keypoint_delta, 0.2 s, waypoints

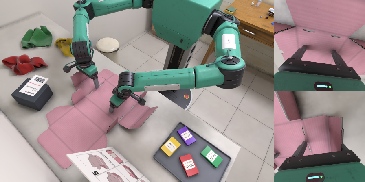R -203 719 602, 6 100 -5, -78 8 63, 92. L -44 720 466, -19 97 15, -61 0 -79, 92. Base. Camera 737, 5 79 61, 100 -6 0

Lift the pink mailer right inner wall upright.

R507501493497501504504500498 L500512500500500501500500501 B500500500
